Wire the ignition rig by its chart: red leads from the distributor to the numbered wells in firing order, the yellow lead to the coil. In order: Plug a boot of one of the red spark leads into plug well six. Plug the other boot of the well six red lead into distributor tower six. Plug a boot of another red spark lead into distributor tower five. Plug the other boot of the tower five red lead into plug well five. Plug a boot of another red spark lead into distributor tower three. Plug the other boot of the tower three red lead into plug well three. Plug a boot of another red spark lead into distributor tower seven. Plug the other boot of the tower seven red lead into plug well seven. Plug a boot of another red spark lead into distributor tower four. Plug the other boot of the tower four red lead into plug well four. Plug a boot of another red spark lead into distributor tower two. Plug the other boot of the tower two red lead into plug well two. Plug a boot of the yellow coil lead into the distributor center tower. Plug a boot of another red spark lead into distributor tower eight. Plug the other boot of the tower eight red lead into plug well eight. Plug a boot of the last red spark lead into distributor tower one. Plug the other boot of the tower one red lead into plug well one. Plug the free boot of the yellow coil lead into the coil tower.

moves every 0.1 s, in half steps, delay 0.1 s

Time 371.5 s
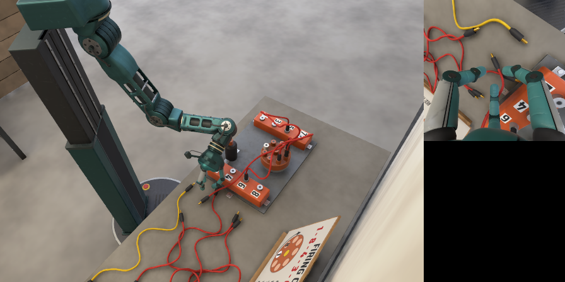C550 R476770422477593470556538574037t500473652i523513653m477513652e436715469

hold
hold
R498516491i499499500
R493532484498500500500t500506498i491495496m509495497
R491540482498500502500t500501500i498499500m502499500
R491540482498500502500t500504499i494496498m506497498
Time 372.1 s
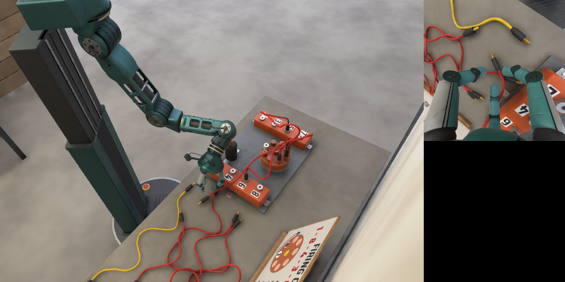C550 R476774420477592470556538574033t500475652i521512652m478513652e436715469

R493536484498500502500t500512496i485491493m515492493
R494528489t500500501i499500500m501499500
R498518491498500500500i507504503m495503503
R499510496
hold
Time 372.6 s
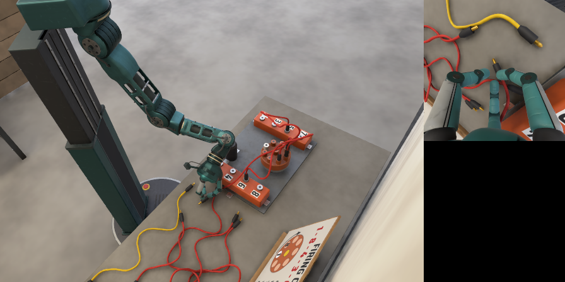C550 R474782417476592468555540573020t500479651i514508650m485509650e438714467

hold
R500500500
hold
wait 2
R494514497
R491530494498498502500
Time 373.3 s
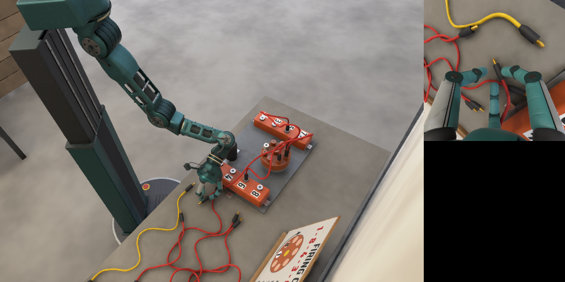C550 R474783416476592468555540573031t500476652i521512652m480512652e438714467

R491530494
R496520497500500500500
hold
R500502500
hold
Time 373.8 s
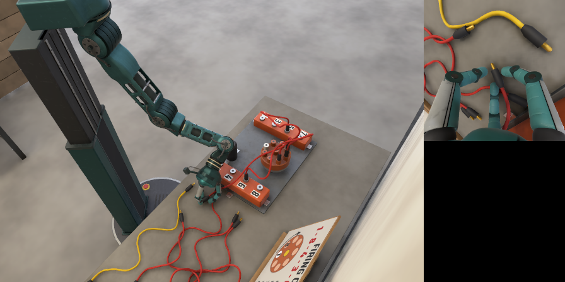C550 R472788415476591467555541573031t500476652i521512652m480512652e440713466

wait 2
Rt500510500i491495500m509495500
Rt500512500i482490491m519489490
Ri481489490m519489490
Rt500504500i481489488m518489488
Rt500503500i482489488m518490488
